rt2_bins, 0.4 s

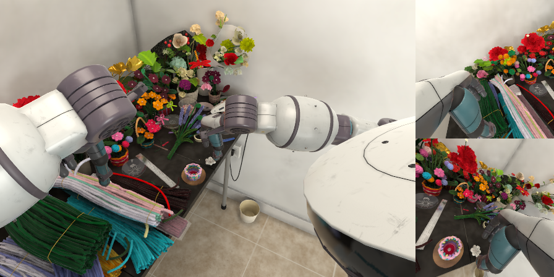R 724 11 77, 0 0 -100, 100 9 0, 46, tips 22 25 153, 30 92 154, 6 92 154. L 539 351 283, 0 0 -100, -64 -77 0, 71, tips 21 -12 153, 30 -103 155, 5 -103 155. Camera 89 227 750, 70 -22 -68, -29 -96 1

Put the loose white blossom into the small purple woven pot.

0 132 126 107 128 128 128 148 128 128 128 128 128 127 128 128 128 128 128 128 128 128 128 103 128 128 128 128 128 128 128 128 128
